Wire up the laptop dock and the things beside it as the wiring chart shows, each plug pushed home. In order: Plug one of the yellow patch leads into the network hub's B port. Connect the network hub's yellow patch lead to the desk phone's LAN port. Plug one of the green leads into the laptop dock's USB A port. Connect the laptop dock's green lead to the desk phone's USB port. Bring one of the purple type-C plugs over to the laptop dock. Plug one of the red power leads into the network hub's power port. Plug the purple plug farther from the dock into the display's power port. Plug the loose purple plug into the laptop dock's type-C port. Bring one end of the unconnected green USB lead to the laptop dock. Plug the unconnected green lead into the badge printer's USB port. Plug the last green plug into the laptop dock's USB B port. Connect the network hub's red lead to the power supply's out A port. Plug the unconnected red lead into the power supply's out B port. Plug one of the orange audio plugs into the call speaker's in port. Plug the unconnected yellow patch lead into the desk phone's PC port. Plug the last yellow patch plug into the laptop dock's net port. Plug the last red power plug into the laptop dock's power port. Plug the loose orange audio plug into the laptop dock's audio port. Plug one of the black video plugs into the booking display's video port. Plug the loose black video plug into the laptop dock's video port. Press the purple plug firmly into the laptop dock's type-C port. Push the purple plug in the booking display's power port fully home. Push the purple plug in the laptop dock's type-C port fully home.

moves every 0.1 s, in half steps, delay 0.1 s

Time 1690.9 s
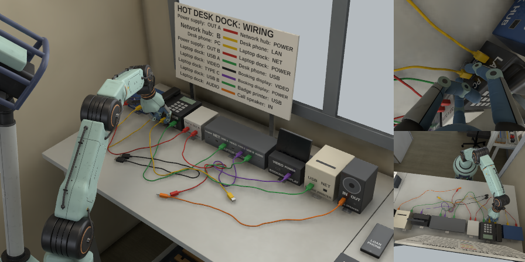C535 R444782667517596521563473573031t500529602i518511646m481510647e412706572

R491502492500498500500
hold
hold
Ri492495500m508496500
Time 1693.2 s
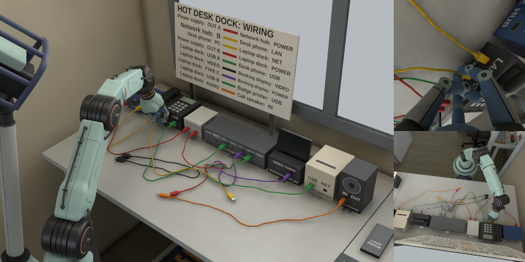C535 R444782668517596521562473573014t500529602i508500646m491500645e412706572

R513502514i494515501m504521503
R514500515i492518501m502523503
R514500515
R514500515i498503500m500506500
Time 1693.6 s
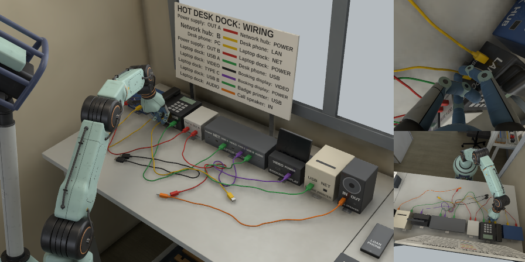C535 R445782668517596520562474574014t500529602i508502646m491502646e413707573

Ri497506500m501509500
Ri497509501m502514501
Ri497516502m503522502
R508500507i497522503m501523504
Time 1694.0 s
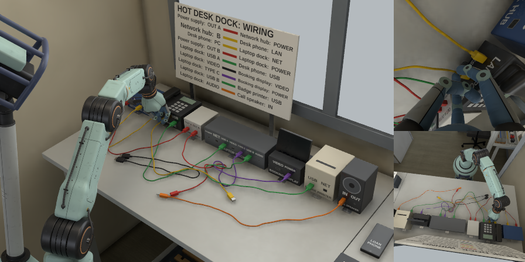C535 R445782669517596520562473574014t500528602i507498645m490498645e413708574

R502500499i499523504m499524505
R496500493
R495500491
R496500493
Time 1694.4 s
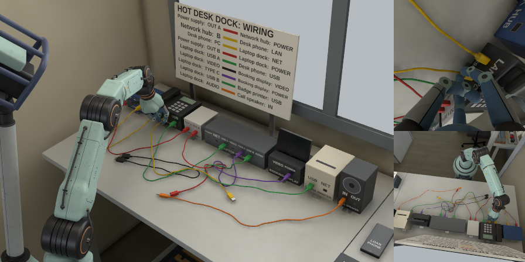C535 R444782667517596521562473573019t500529602i507508648m490508648e412706572

R500500496i499491496m502493497
Ri499483493m503485495
Ri498480492m504481493
Ri498495498m501496498
